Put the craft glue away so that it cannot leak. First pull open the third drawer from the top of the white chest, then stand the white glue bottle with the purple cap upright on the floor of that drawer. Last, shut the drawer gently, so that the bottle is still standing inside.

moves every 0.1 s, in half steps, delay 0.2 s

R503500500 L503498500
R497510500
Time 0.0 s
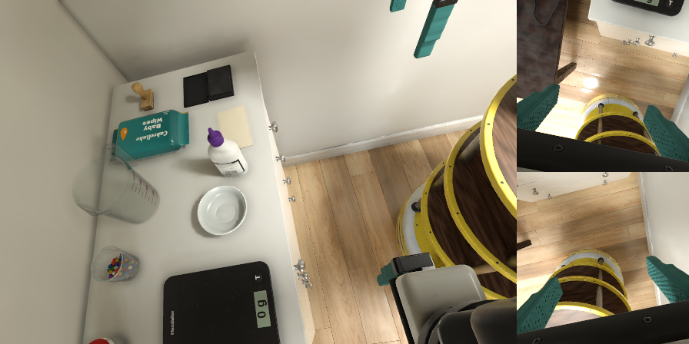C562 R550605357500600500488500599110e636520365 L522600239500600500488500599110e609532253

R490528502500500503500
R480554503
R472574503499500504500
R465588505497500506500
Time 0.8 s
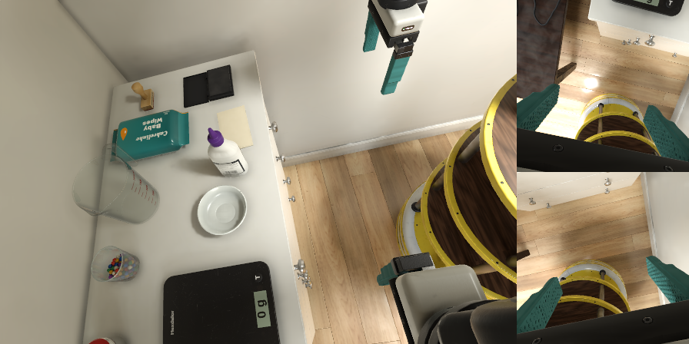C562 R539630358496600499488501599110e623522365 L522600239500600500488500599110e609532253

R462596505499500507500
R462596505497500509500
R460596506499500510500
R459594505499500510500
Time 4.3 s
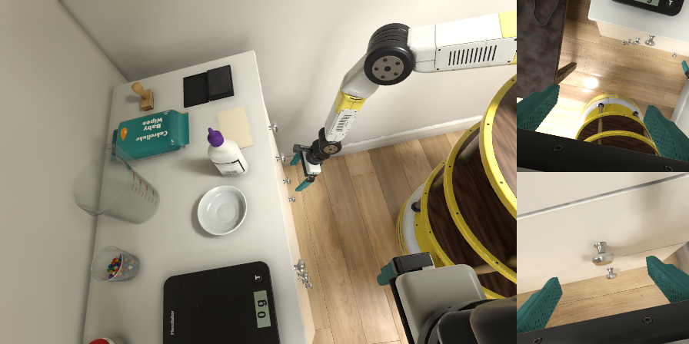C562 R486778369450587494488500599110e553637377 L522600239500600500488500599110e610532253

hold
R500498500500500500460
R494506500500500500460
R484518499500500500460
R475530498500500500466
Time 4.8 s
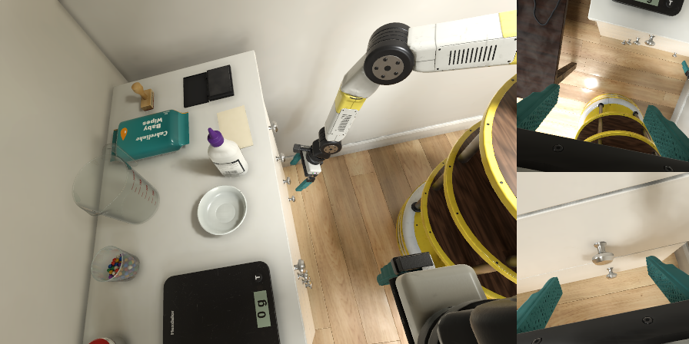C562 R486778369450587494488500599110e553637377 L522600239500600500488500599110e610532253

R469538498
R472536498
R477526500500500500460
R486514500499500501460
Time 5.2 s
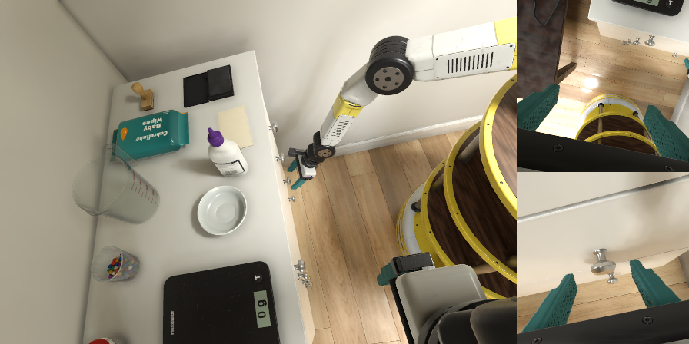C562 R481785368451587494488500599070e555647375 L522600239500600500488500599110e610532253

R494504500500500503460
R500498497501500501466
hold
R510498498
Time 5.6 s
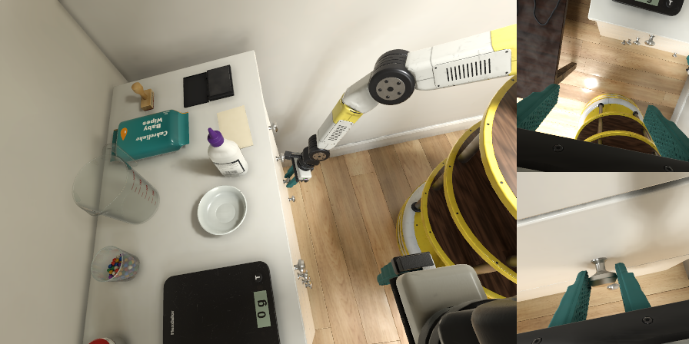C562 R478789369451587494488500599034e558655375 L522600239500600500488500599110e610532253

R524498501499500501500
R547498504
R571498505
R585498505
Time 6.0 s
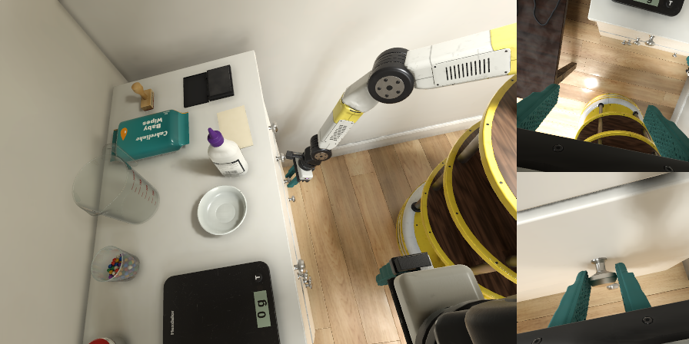C562 R479789369449586493488500599034e558654375 L522600239500600500488500599110e610532253

R582500505
R576500505
R581500506
R584500506
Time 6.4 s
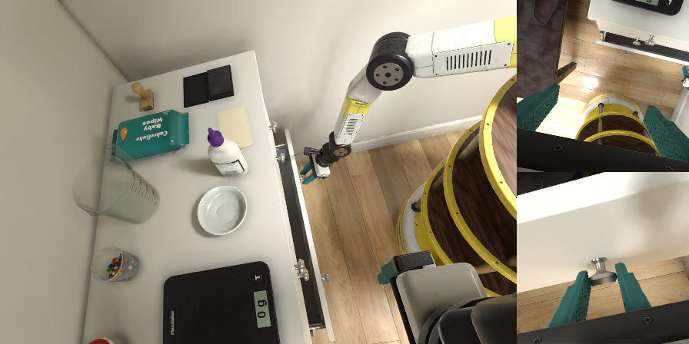C562 R496789371449586494488500599034e556646380 L522600239500600500488500599110e610532253

R584500506
R581500506
R584500506
R584500506
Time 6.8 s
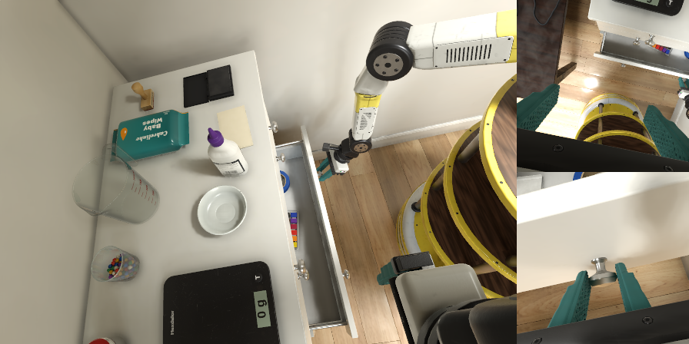C562 R514789373449586494488500599034e557643384 L522600239500600500488500599110e610532253

R584500506
R578500506
R571500505
R558500503
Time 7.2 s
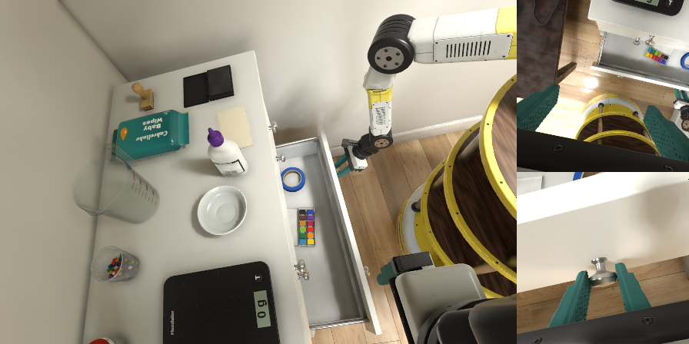C562 R531789375449586493488500599034e559643389 L522600239500600500488500599110e610532253

R542500502
R524500501
R511500500
hold
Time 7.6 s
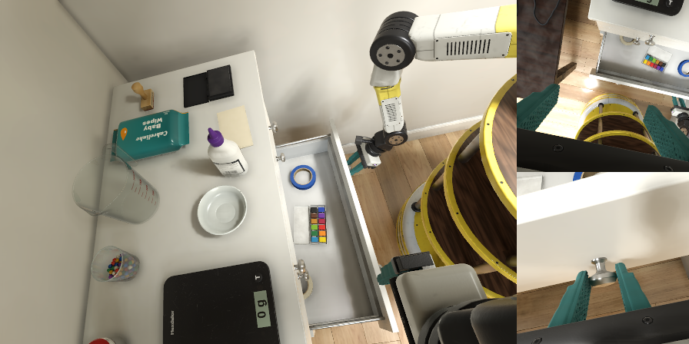C562 R541788376449586493488501599034e561644393 L522600239500600500488500599110e610532253

hold
R500498500500500500500
hold
hold
hold
R500498500500500500526
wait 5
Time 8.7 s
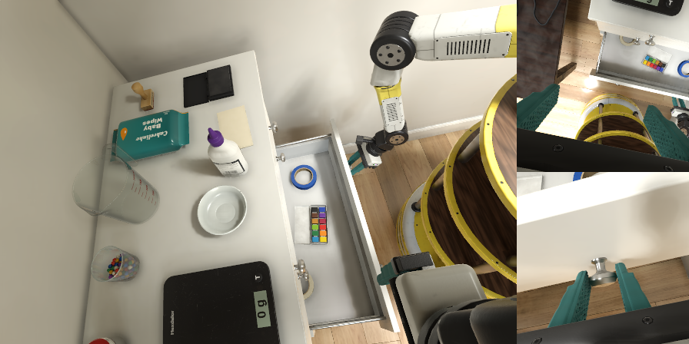C562 R542788376449586493488501599034e561644393 L522600239500600500488500599110e609532253

R503496500500500500540
R506482500500500497540
R510462498501500496529
R513436498501498493500
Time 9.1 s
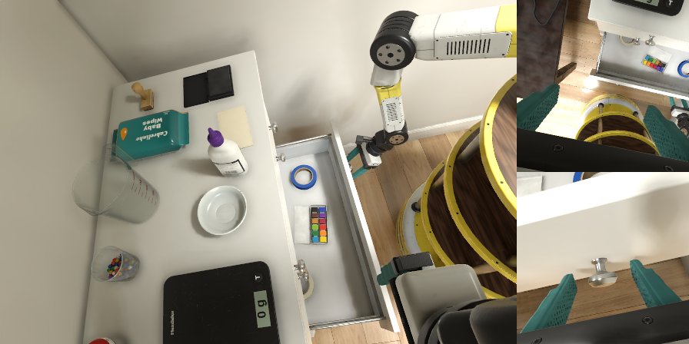C562 R542788376450586493488501599081e561644393 L522600239500600500488500599110e609532253

R513416501501498490500
R510404501501500487500
R510398498501500487500
R503396494501500490500
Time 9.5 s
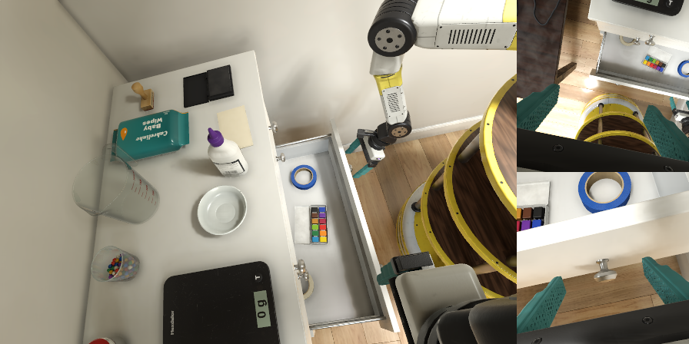C562 R544775377454589494487500599101e558629393 L522600239500600500488500599110e609532253

R494398489500502492500
R481400482498502493500
R471402478497502494500
R466406475496504496500
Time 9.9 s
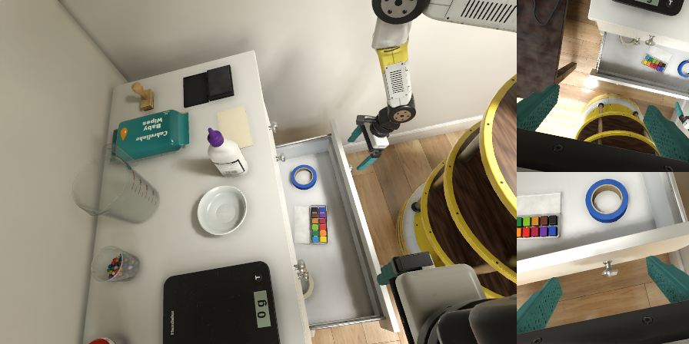C562 R544752375461592495488501599110e556604389 L522600239500600500488500599110e609532253

R461408471496504499500
R460406472496504499500
R460406472496502499500
R459408471496502499500
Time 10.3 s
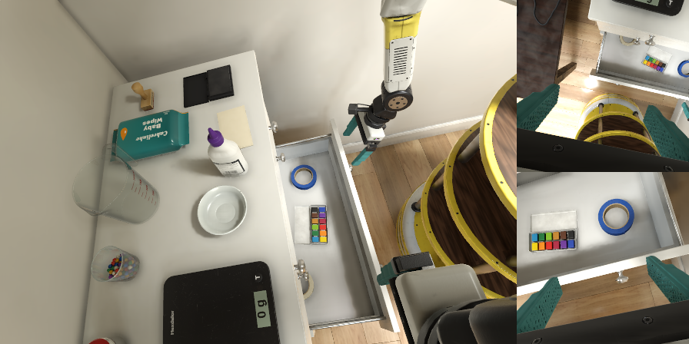C562 R536731370464593494491503600110e561580383 L522600239500600500488500599110e609532253

R461410471496504499500
R460408469497504500500
R460408469497504500500
R460408469496504499500
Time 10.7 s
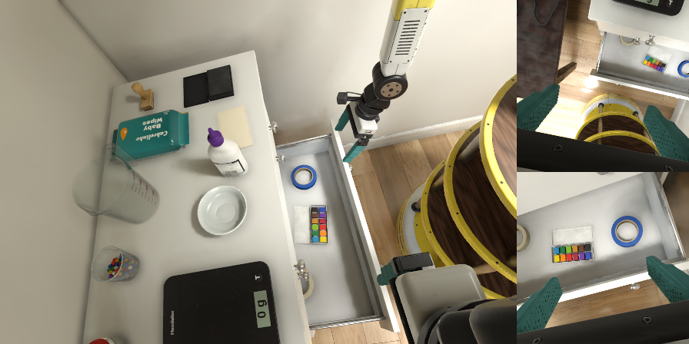C562 R528711363465593492494507600110e569561377 L522600239500600500488500599110e609532253

R461408468
R463408467499502499500
R463408467496504499500
R461410465
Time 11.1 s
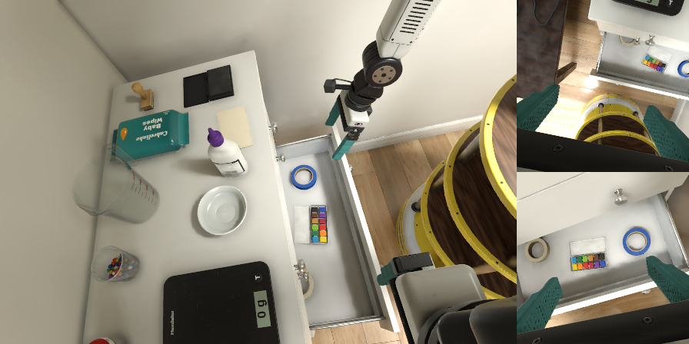C562 R519690356465593490496509600110e580547370 L522600239500600500488500599110e609532253

R463410464499502499500
R464410462499502499500
R464410462497502500500
R466410464
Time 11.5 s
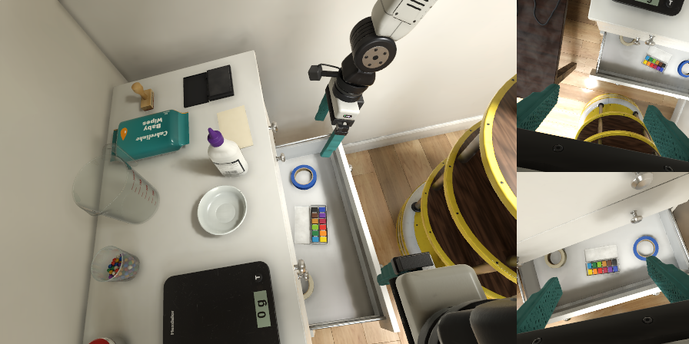C562 R510670348466593489499511599110e589538362 L522600239500600500488500599110e609532253

R466410461499502499500
R464410459
R464412459500502500500
R463412461500502500500
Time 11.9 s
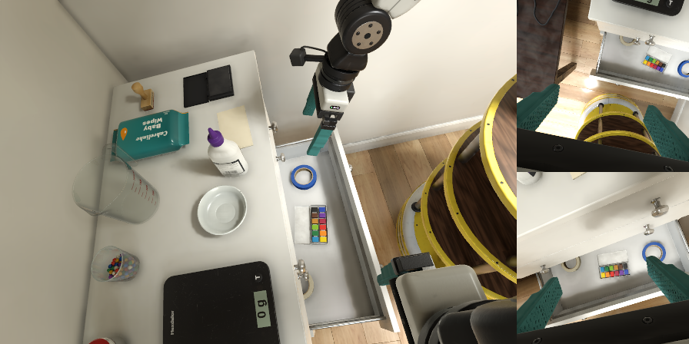C562 R502649339466593488500512599110e595533357 L522600239500600500488500599110e609532253

R460412461500502500500
R457414464500504500500
R453416465503504500500
R446420467506502500500
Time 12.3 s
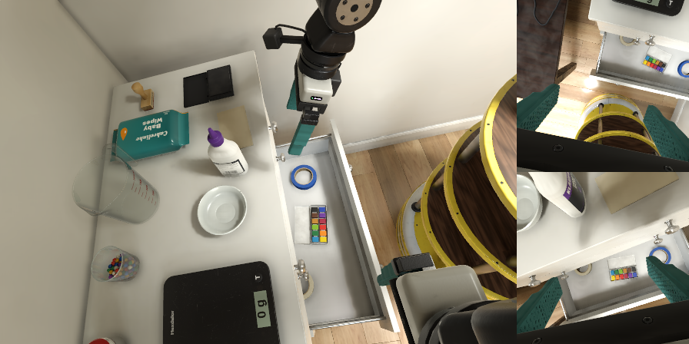C562 R493630330466594489502512599110e597532352 L522600239500600500488500599110e610532253

R440424473507504501500
R435434481510506501500
R433444488511504500500
R443464495510504501500
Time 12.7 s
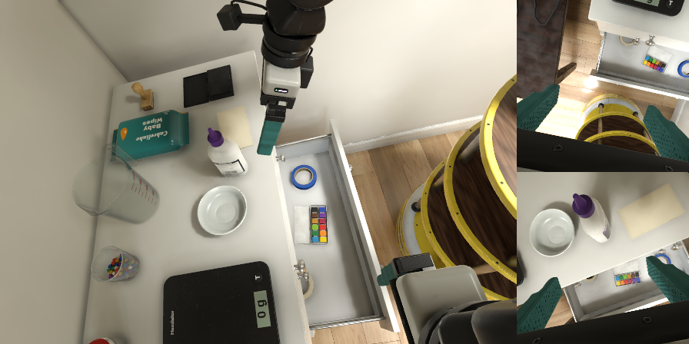C562 R481612322466594494505509599110e590536345 L522600239500600500488500599110e610532253

R460482501509502503500
R480492503
R496496504501500501500
hold
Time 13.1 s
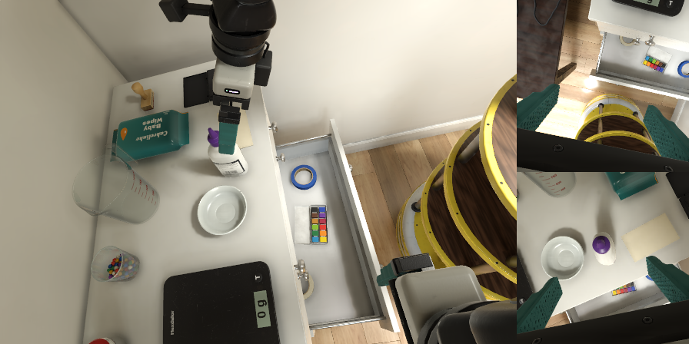C562 R469603320466594502508501600110e578546338 L522600239500600500488500599110e610532253

hold
hold
hold
hold
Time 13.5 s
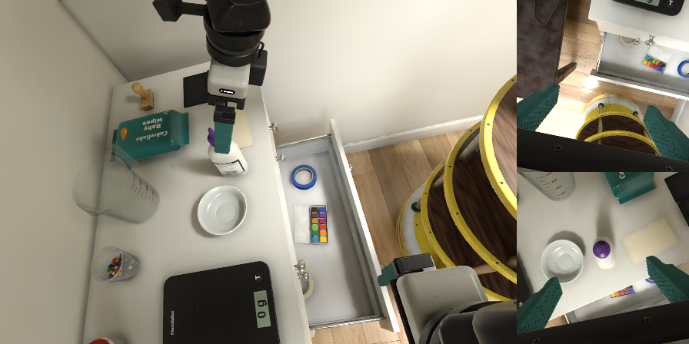C562 R468603321466594502508500600110e578547338 L522600239500600500488500599110e610532253

R503500503
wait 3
R499512501500500500478
R493526502
R487542502
R485550504
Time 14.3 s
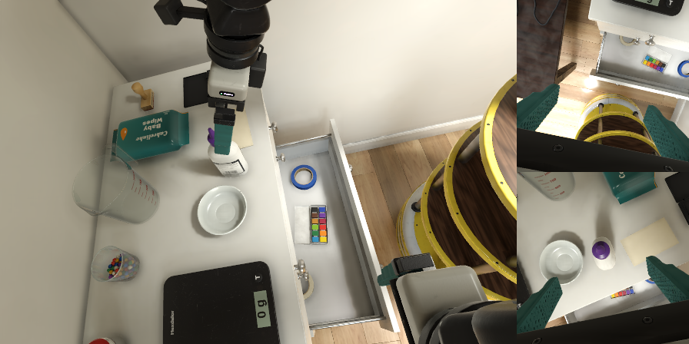C562 R467605321466594502508500600110e577547338 L522600239500600500488500599110e610532253

R485554504500498500500
R483556503
R482556502
R483556503
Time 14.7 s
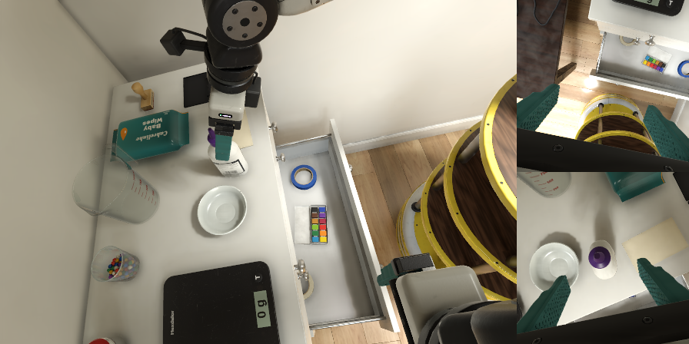C562 R463617321466594502507500600088e574551337 L522600239500600500488500599110e610532253

R485552504
R486550503500498500500
R489538500
R493524502
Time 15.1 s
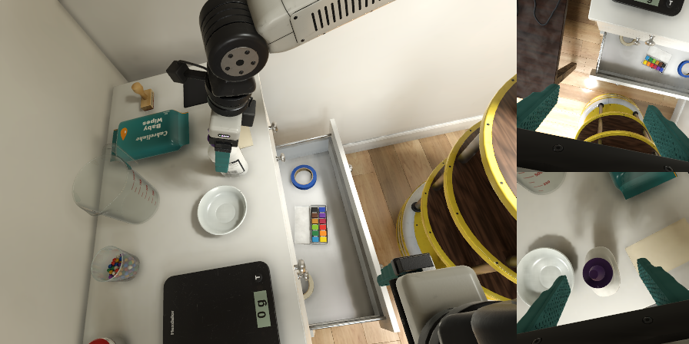C562 R459629322466594502507500600088e569557337 L522600239500600500488500599110e610532253

R499510501
hold
hold
R503498500500500500460
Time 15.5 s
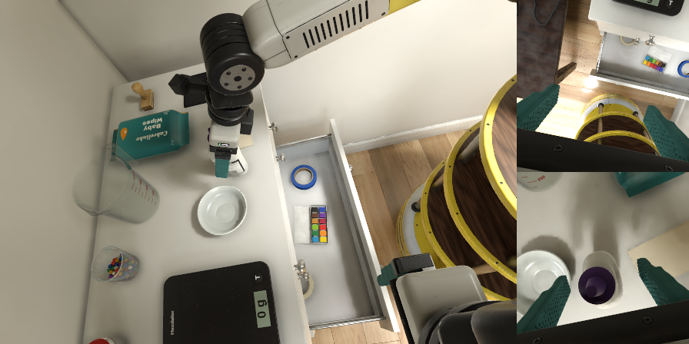C562 R457634322466594502506500600088e567560337 L522600239500600500488500599110e610532253

R503498500500500500460
R504498501500500500460
R503498503
R501498501501500501460
R503500500500500500460
R503498500499500501460
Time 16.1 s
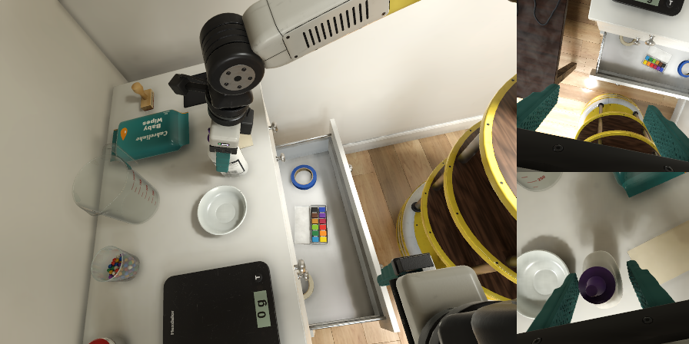C562 R457634322466594502506500600051e567560337 L522600239500600500488500599110e610532253

R503498503499500501460
R503498500500500500490
R503498500500500500490
R503488500500500500490
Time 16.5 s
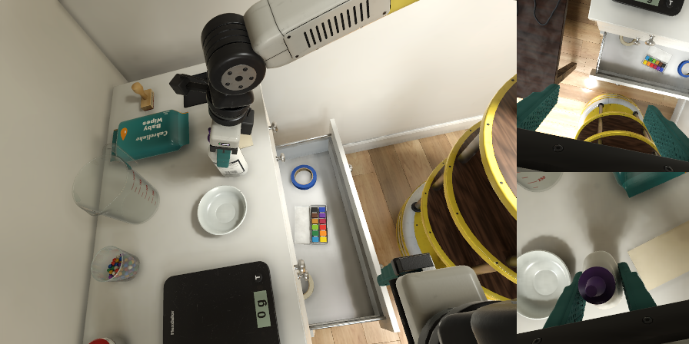C562 R457634322466594502506500600040e567560337 L522600239500600500488500599110e610532253

R503472500
R501454501
R504438501
R504440501
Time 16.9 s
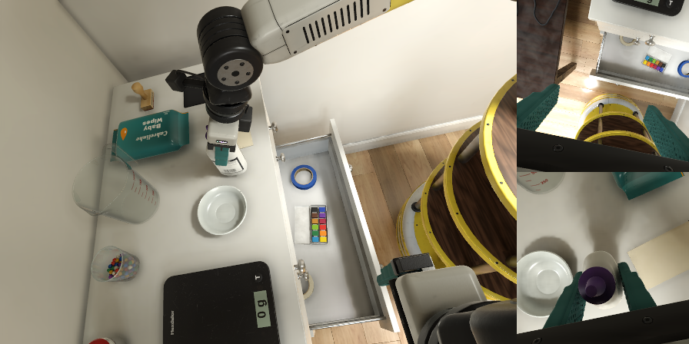C562 R457630322466594502506500600040e567560337 L522600239500600500488500599110e610532253

R503454500
R501474501
R503488503
hold
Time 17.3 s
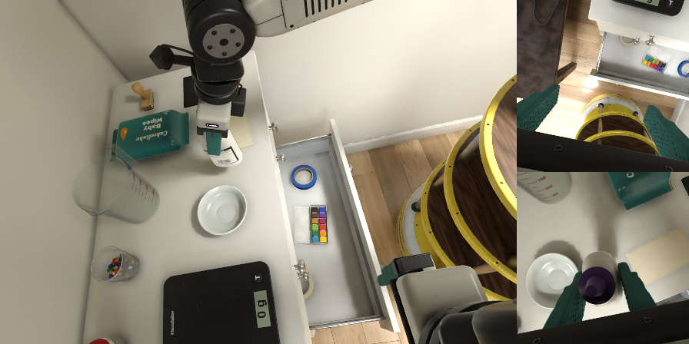C562 R457620322466594502506500600040e567559337 L522600239500600500488500599110e610532253

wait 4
R504496499
hold
hold
R504498501
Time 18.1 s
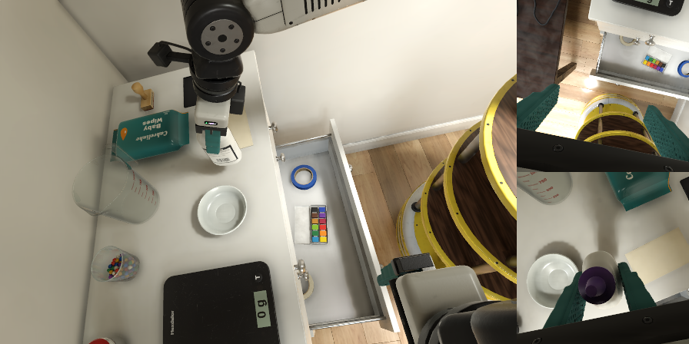C562 R457619322466594502506500600040e567559337 L522600239500600500488500599110e610532253

hold
R507496501
R520494497500496500500
R540494494500492500500
R562490491501488501500
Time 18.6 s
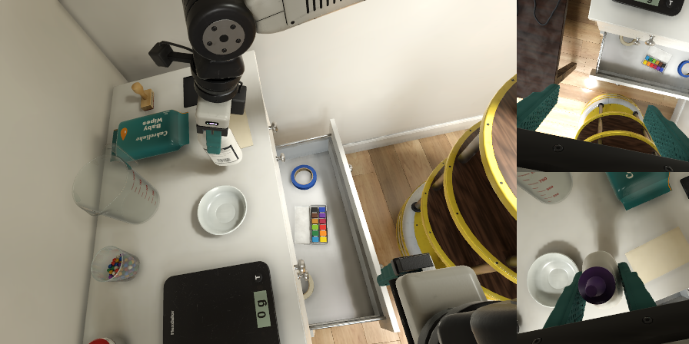C562 R458619322466594502506500600040e567559337 L522600239500600500488500599110e610532253

R580490486500484500500
R595496483500480500500
R604504479500476500500
R604520473499472499500
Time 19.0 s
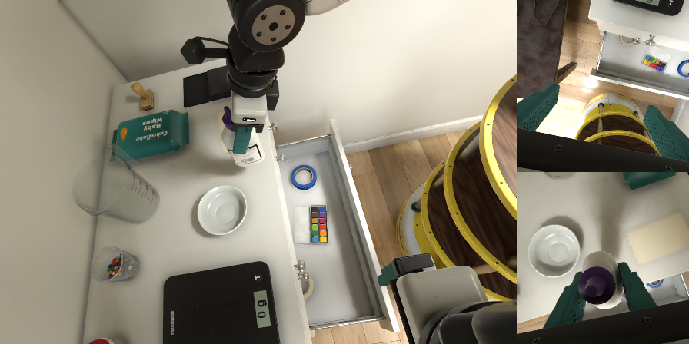C562 R472618319466594498495500600040e579545340 L522600239500600500488500599110e610532253

R597538472500468497500
R583558472500466497500
R567574471500466500500
R551588471500466500500
